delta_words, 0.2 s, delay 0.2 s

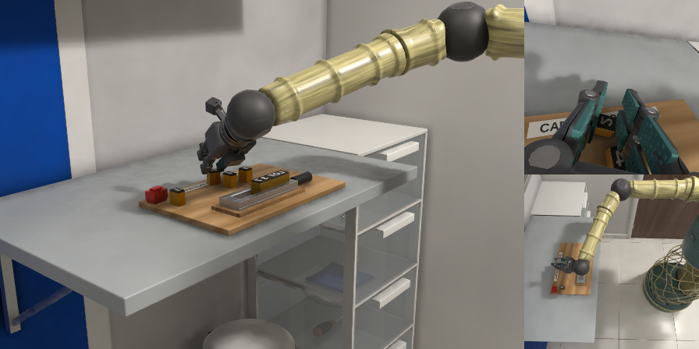R -107 335 1255, -37 55 75, 90 0 44, 23. Camera 402, 0 28 96, 100 1 0

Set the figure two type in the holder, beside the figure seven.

R right 4 up 46 near 5 tipaway 1 ccw 8 tipleft 1 close 23
